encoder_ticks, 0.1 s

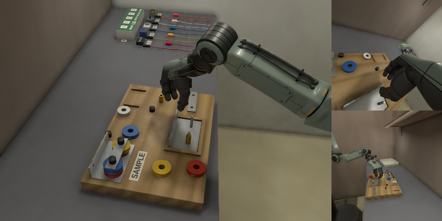R joints 26 7 100 -21 -75 33, 540 -285 122, -1 -2 -100, 51 -86 2, 34, tips 19 29 148, 31 82 149, 8 83 149, -13 49 79. Torso joints 791. Base. Camera 543 410 633, 3 -78 -62, -100 -6 3
2340,2126,3187,1804,1190,2423,34,19,29,148,31,82,149,8,83,149,-13,49,79,791,0,0,2048

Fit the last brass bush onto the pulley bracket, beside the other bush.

2387,2190,3103,1831,1226,2388,35,20,30,148,31,83,149,8,83,149,-13,49,79,791,0,0,2048
